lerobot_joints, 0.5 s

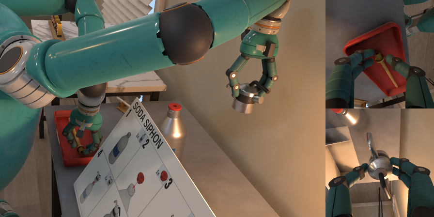R joints -25 125 56 74 -65 100 -145, 459 -485 335, -1 -1 -100, 89 -46 0, 42, tips 0 -30 145, 12 28 146, -12 29 146. L joints 130 1 -101 99 -76 69 -111, 247 -117 40, 3 22 -97, -66 74 15, 24, tips 0 21 145, 12 -20 146, -12 -21 147. Torso joints 422. Base. Camera -243 -840 646, 67 58 -46, 70 -70 15
{"right_j1.pos": -25.3, "right_j2.pos": 124.8, "right_j3.pos": 56.4, "right_j4.pos": 74.4, "right_j5.pos": -64.9, "right_j6.pos": 100.4, "right_j7.pos": -144.6, "right_grip.pos": 33, "right_thumb_x.pos": 0.0, "right_thumb_y.pos": -30.2, "right_thumb_z.pos": 144.9, "right_index_x.pos": 11.5, "right_index_y.pos": 28.1, "right_index_z.pos": 146.1, "right_middle_x.pos": -11.5, "right_middle_y.pos": 29.2, "right_middle_z.pos": 146.4, "left_j1.pos": 130.2, "left_j2.pos": 0.7, "left_j3.pos": -101.3, "left_j4.pos": 98.6, "left_j5.pos": -76.0, "left_j6.pos": 69.0, "left_j7.pos": -111.2, "left_grip.pos": 19, "left_thumb_x.pos": 0.0, "left_thumb_y.pos": 21.0, "left_thumb_z.pos": 145.0, "left_index_x.pos": 11.5, "left_index_y.pos": -19.5, "left_index_z.pos": 146.1, "left_middle_x.pos": -11.5, "left_middle_y.pos": -20.6, "left_middle_z.pos": 146.5, "t1.pos": 421.5, "forward.pos": 0.0, "left.pos": 0.0, "turn_left.pos": 0.0}

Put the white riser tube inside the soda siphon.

{"right_j1.pos": -25.1, "right_j2.pos": 124.7, "right_j3.pos": 56.5, "right_j4.pos": 74.4, "right_j5.pos": -65.0, "right_j6.pos": 100.6, "right_j7.pos": -144.5, "right_grip.pos": 22, "right_thumb_x.pos": 0.0, "right_thumb_y.pos": -2.8, "right_thumb_z.pos": 135.0, "right_index_x.pos": 11.5, "right_index_y.pos": 6.5, "right_index_z.pos": 139.2, "right_middle_x.pos": -11.5, "right_middle_y.pos": 6.0, "right_middle_z.pos": 139.1, "left_j1.pos": 131.9, "left_j2.pos": 6.1, "left_j3.pos": -99.9, "left_j4.pos": 91.8, "left_j5.pos": -71.8, "left_j6.pos": 73.4, "left_j7.pos": -120.6, "left_grip.pos": 19, "left_thumb_x.pos": 0.0, "left_thumb_y.pos": 21.1, "left_thumb_z.pos": 145.0, "left_index_x.pos": 11.5, "left_index_y.pos": -19.4, "left_index_z.pos": 146.0, "left_middle_x.pos": -11.5, "left_middle_y.pos": -20.7, "left_middle_z.pos": 146.5, "t1.pos": 421.1, "forward.pos": 0.0, "left.pos": 0.0, "turn_left.pos": 0.0}
